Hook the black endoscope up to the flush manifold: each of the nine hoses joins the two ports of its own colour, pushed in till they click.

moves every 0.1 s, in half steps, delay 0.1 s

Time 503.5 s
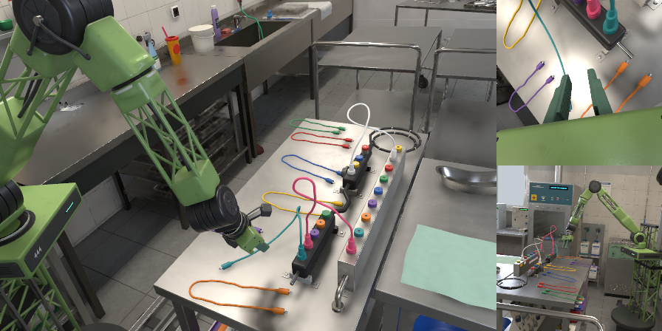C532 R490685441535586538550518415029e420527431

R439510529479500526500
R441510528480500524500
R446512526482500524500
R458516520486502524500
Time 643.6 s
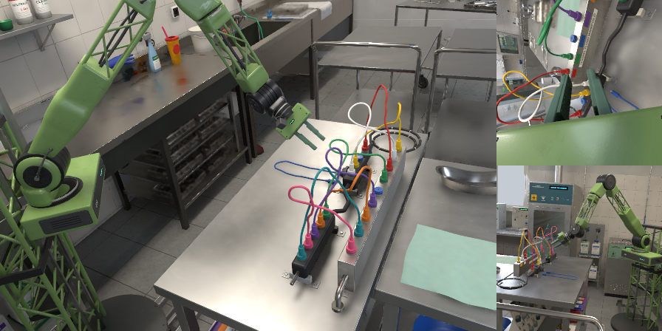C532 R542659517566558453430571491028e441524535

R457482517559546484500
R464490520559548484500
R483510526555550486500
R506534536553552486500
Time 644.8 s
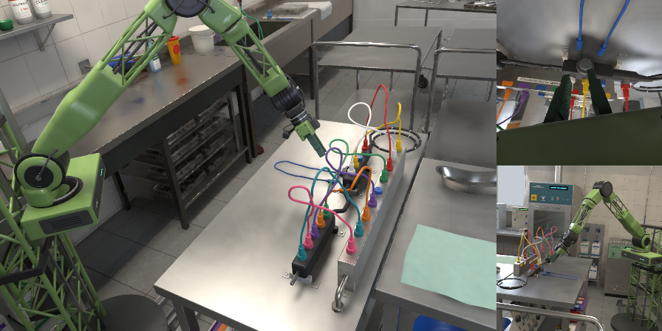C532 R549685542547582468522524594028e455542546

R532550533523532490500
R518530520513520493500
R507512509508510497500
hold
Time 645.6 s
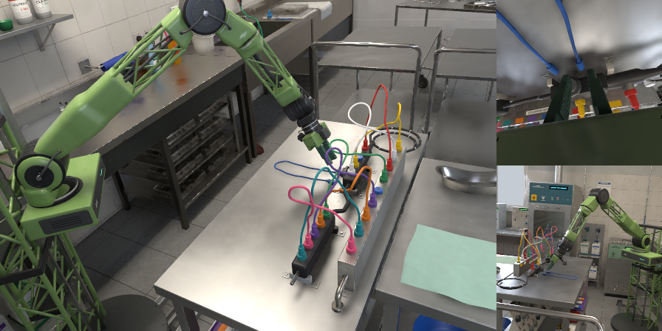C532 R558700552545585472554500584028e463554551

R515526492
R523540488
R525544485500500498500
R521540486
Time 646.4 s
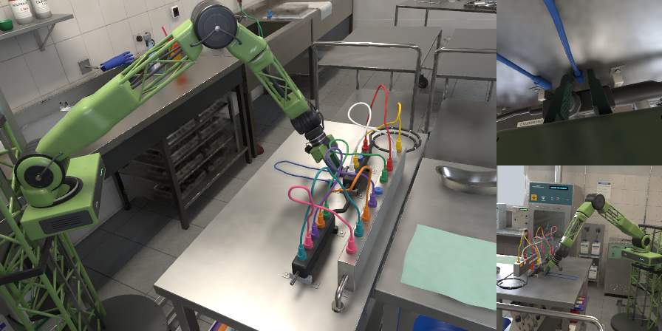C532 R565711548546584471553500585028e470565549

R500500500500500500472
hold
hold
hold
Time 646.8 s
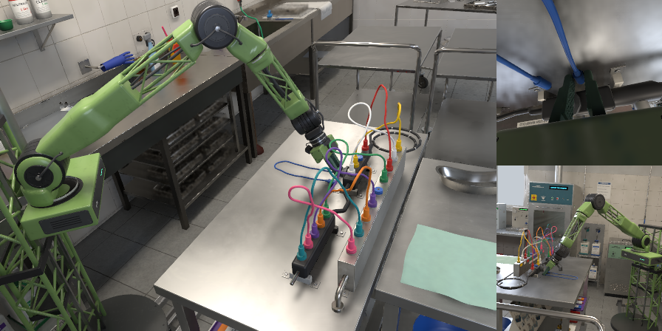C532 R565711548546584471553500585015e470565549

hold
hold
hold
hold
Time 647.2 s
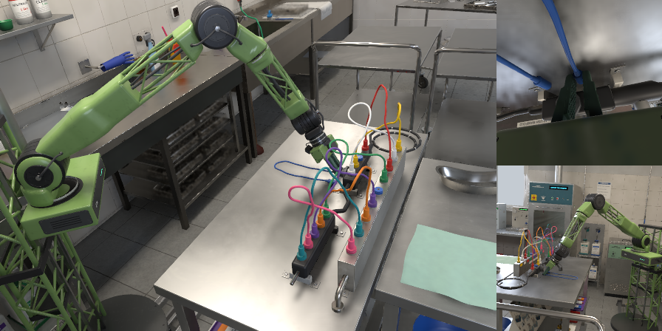C532 R565711548546584471553500585014e470565549

R498492500
R494480503
R487460507
R479446512502502502500
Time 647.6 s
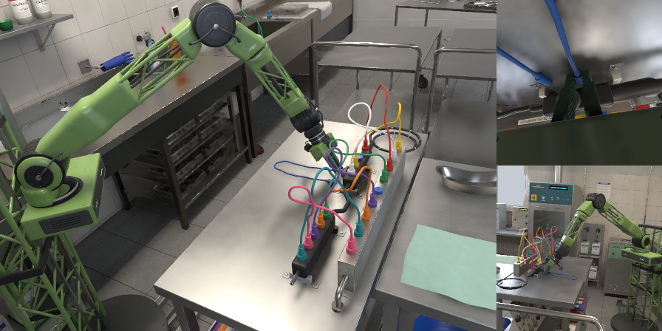C532 R564708548546584471553500585014e469563549

R464440520506504503500
R447442532513508505500
R425452548519512504500
R408462562525516505500
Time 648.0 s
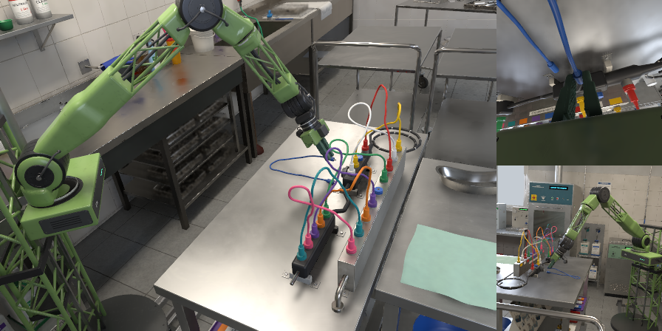C532 R555696554544586475557495582014e461551550

R398466567527518507500
R396468567527520507500
R406468564529522505500
R421464554532526503500
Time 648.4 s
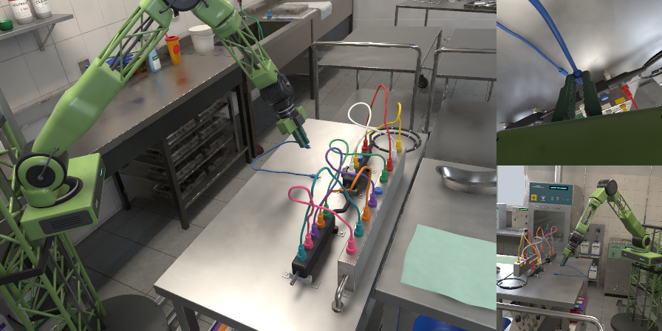C532 R533688568538592487568482571014e449537555

R457456535538534498500
R497448512542542494500
R539442490543550489500
R564434477545556487500
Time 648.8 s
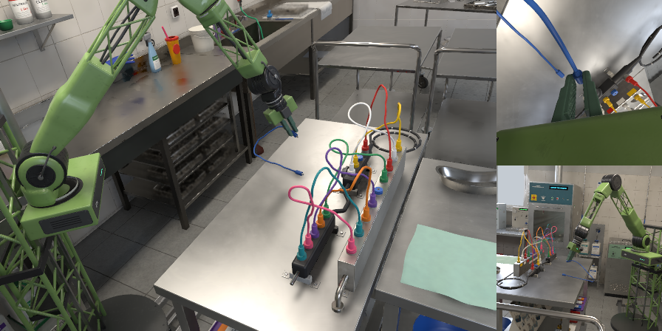C532 R528678574540592502583463542014e439526552

R575430472550554483500
R577430470554552476500
R577430468552552474500
R577430468548552477500
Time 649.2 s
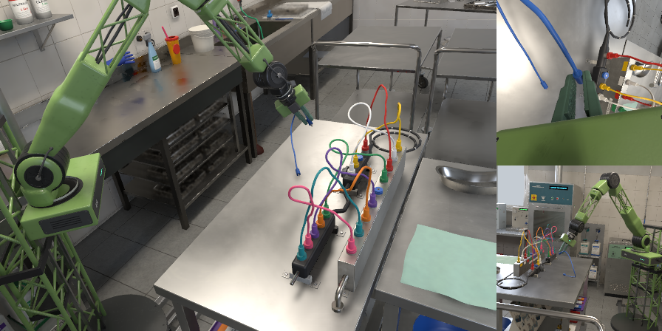C532 R543663568556582516583445489014e438522542

R575446468546552481500
R569470467546552483500
R561504467547556487500
R555528468547558489500
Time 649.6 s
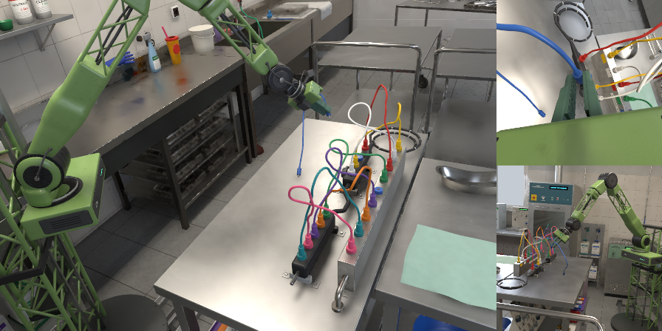C532 R557654562571569517565446446014e439522536

R551548469545560491500
R549560467543560491500
R545562465539562490500
R545562465537562488500
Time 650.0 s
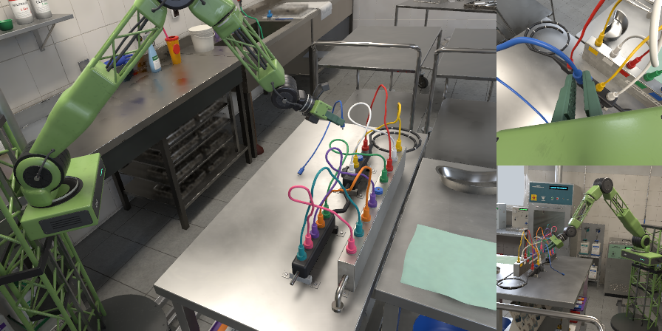C532 R568662555580560505529469410014e449532537

R543562467535558486500
R541560470529550485500
R536552476521538488500
R528542483513524493500
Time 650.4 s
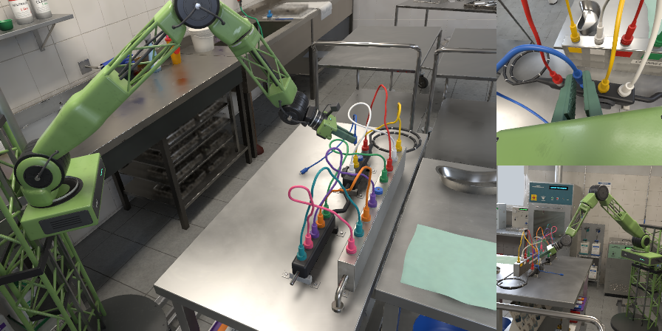C532 R579677546583552482482495402014e460547542

R517528488506512497500
R509518493
hold
hold
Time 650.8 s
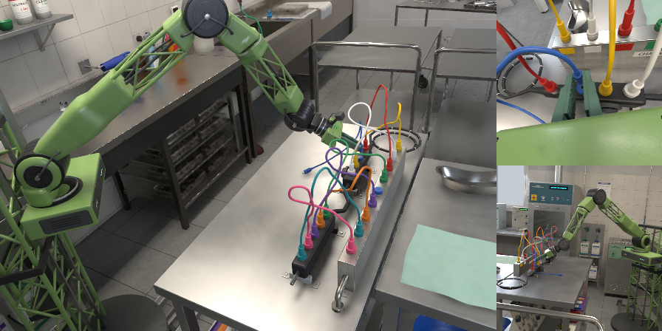C532 R582682544583551478474500403014e465555543

hold
hold
hold
hold
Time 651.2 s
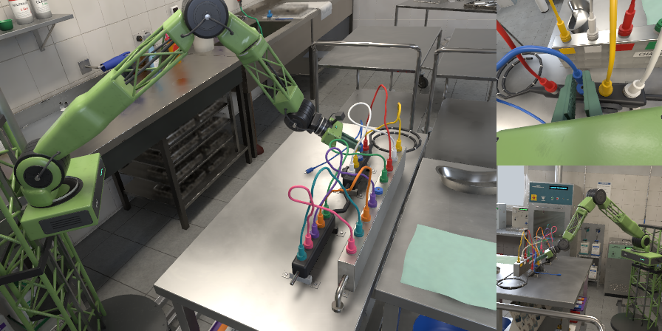C532 R582682544583551478474500403014e465555543

hold
hold
hold
R498506502502500500500
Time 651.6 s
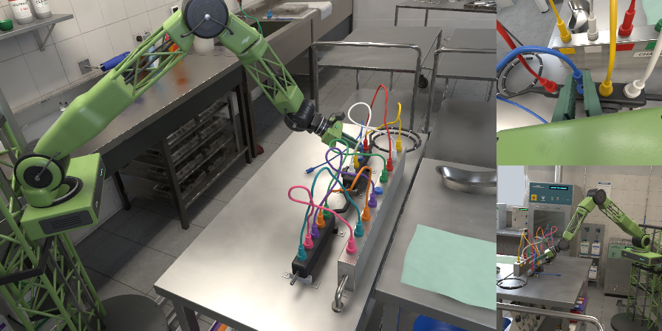C532 R582682544583551478474500403014e465555543

R496514504502500502500
R498516504
R500514502
R500518500
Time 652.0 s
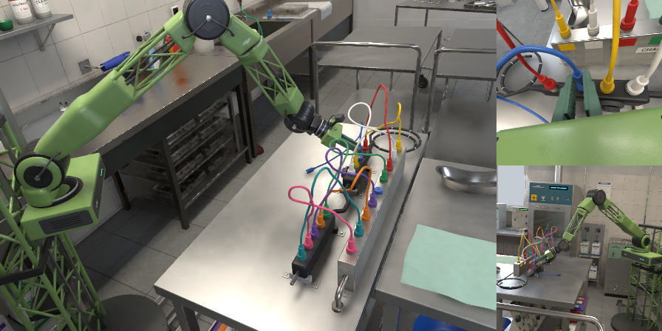C532 R582685545582552478474500403014e466556544

R500522500
R500524500
R500532500
R502540500
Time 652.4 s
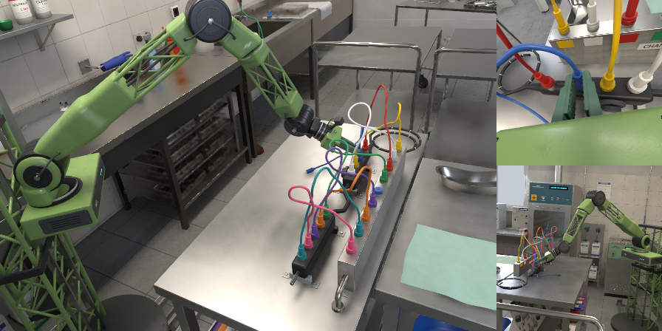C532 R582687545583551478474500403014e467558544

R502546500
R502540500
hold
hold
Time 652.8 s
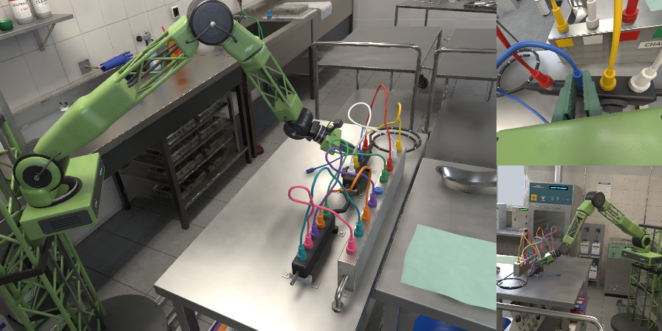C532 R582689545584549477474500403013e469561545

R500520498
R500506498
R500502498
R500500498
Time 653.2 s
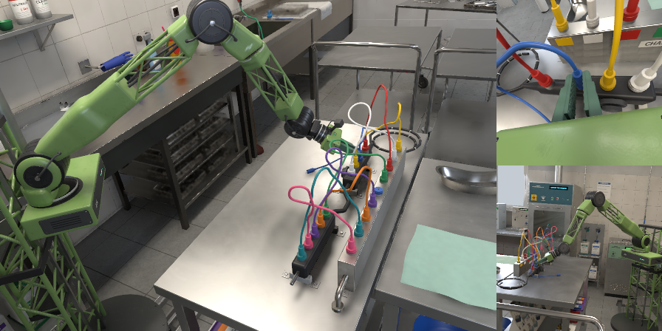C532 R582689545583551478474500403013e468560545

hold
hold
R500500498500500500515
hold
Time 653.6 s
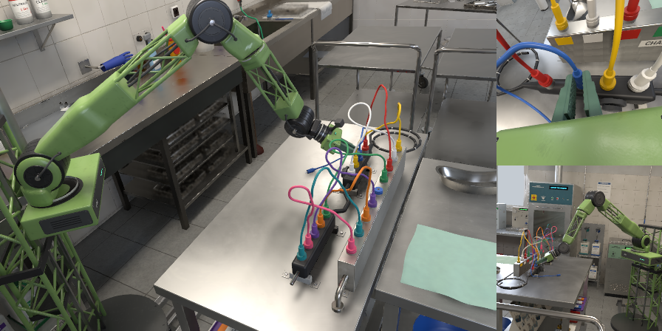C532 R582689545583552478474500403014e468559544

R500500500
hold
R496498502
R488492503
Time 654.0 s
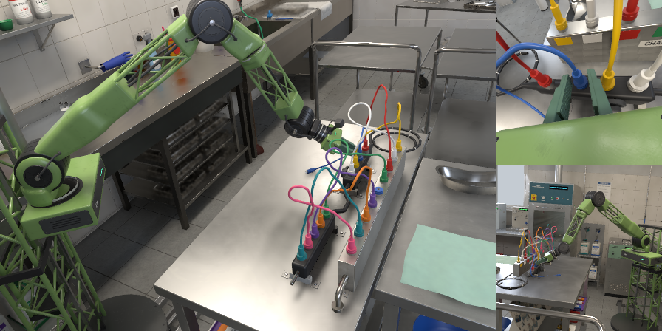C532 R582689544583552478474500403029e468559544

R471484509502498504500
R452478517503494508500
R434476527506488517500
R422480538509478529500
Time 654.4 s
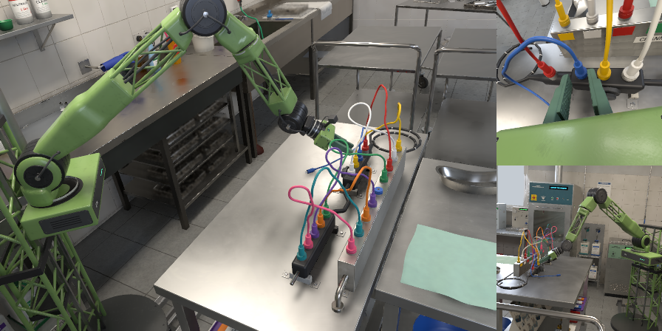C532 R574685547581556482478501403029e464553545

R412486547512470541500
R409494554513464549500
R415498551511466549500
R430498538506472542500
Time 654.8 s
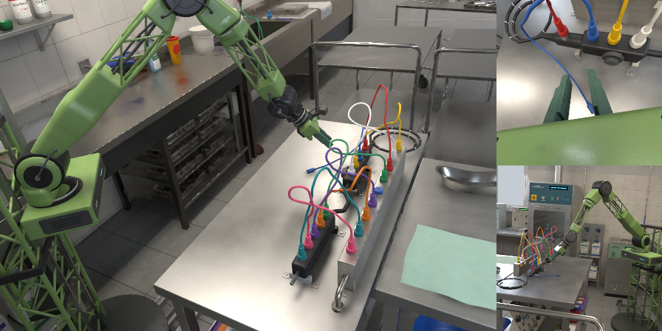C532 R556682558563578504499506400029e454539541

R437498537504472538500
R430500540501470544500
R426498542499468548500
R430500538493466551500
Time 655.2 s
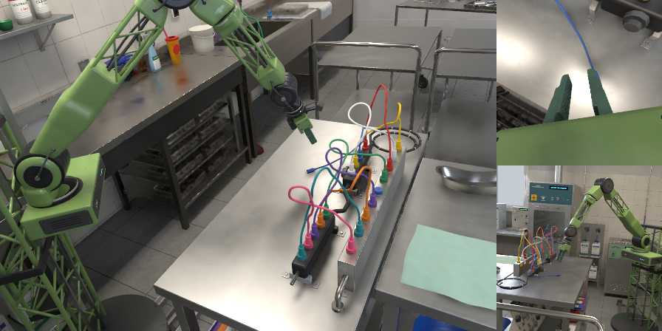C532 R540682566534593515518510402029e449533540

R443508528489466551500
R469522513485468552500
R496532496481472550500
R518542482477476547500
